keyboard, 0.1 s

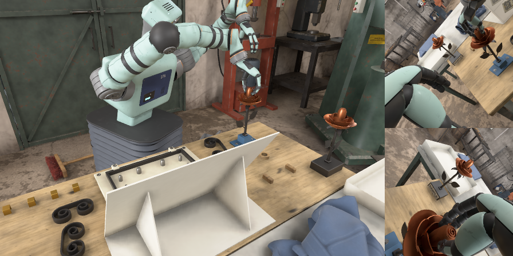R 221 346 963, 0 100 1, 77 0 -64, 14, tips 6 26 103, 20 51 105, 3 54 105. L 242 244 1226, 0 100 0, -51 0 86, 77, tips 13 6 104, 18 -84 105, 3 -84 105. Base. Camera 576, 0 47 88, 100 -1 0

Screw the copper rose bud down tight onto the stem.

R> a1 s1 e1 x14
